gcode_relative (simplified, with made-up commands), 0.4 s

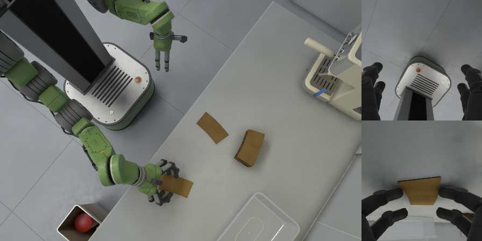R 688 -199 813, 59 20 -78, -34 94 -1, 51, tips 18 -35 131, 18 32 131, -18 31 131, -18 -31 131. L 339 206 729, 0 0 -100, 48 -88 0, 126, tips 18 74 147, 18 -74 147, -18 -74 147, -18 74 147. Camera 695 -131 1702, -13 14 -98, 80 60 -2

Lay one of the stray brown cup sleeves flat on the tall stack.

T1 G91 G1 X-0.7 Y0.4 Z2.8 A0.0 B0.0 C0.0 S36.2
T1 M100 (thumb) -0.1 3.4 -1.2
T1 M100 (index) 0.0 -8.3 -2.0
T1 M100 (middle) 0.0 -7.8 -3.2
T1 M100 (ring) 0.0 7.8 -3.1
T2 G91 G1 X-0.1 Y0.1 Z0.0
